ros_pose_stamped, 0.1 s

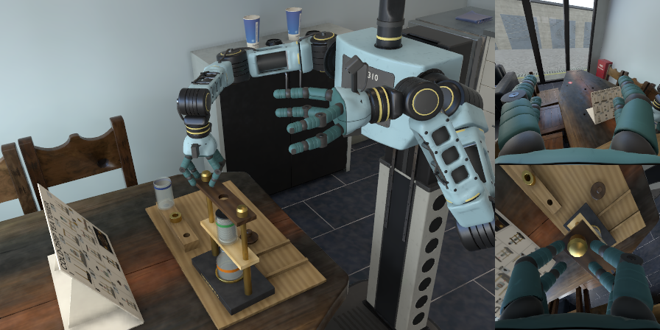R 533 -135 317, 0 -1 -100, -78 63 0, 35, tips 19 -25 131, 19 26 131, -19 25 131, -19 -25 131. L 518 271 645, 93 -37 -7, -37 -93 2, 112, tips 19 66 131, 19 -66 131, -19 -66 131, -19 66 131. Base. Camera 900 886 992, -38 -77 -51, -88 47 -6
right_pose: {position: {x: 0.5332, y: -0.1351, z: 0.3174}, orientation: {x: 0.432, y: -0.902, z: 0.002, w: 0.001}}
right_gripper: {position: 0.0348}
right_thumb: {thumb_x: 0.0185, thumb_y: -0.0252, thumb_z: 0.1314}
right_index: {index_x: 0.0186, index_y: 0.0258, index_z: 0.1311}
right_middle: {middle_x: -0.0186, middle_y: 0.0254, middle_z: 0.1310}
right_ring: {ring_x: -0.0186, ring_y: -0.0252, ring_z: 0.1311}
left_pose: {position: {x: 0.5179, y: 0.2709, z: 0.6453}, orientation: {x: 0.720, y: -0.129, z: 0.668, w: 0.137}}
left_gripper: {position: 0.1117}
left_thumb: {thumb_x: 0.0186, thumb_y: 0.0661, thumb_z: 0.1310}
left_index: {index_x: 0.0186, index_y: -0.0661, index_z: 0.1310}
left_middle: {middle_x: -0.0186, middle_y: -0.0661, middle_z: 0.1310}
left_ring: {ring_x: -0.0186, ring_y: 0.0661, ring_z: 0.1310}
base: {forward: 0.0000, left: 0.0000, turn_left: 0.000}

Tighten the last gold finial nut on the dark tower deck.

right_pose: {position: {x: 0.5212, y: -0.1307, z: 0.3174}, orientation: {x: 0.719, y: -0.695, z: 0.001, w: 0.002}}
right_gripper: {position: 0.0353}
right_index: {index_x: 0.0186, index_y: 0.0263, index_z: 0.1311}
right_middle: {middle_x: -0.0186, middle_y: 0.0257, middle_z: 0.1311}
right_ring: {ring_x: -0.0186, ring_y: -0.0254, ring_z: 0.1312}
left_pose: {position: {x: 0.5177, y: 0.2706, z: 0.6451}, orientation: {x: 0.720, y: -0.129, z: 0.668, w: 0.137}}
left_index: {index_x: 0.0186, index_y: -0.0662, index_z: 0.1310}
base: {forward: -0.0001, left: 0.0000, turn_left: 0.000}
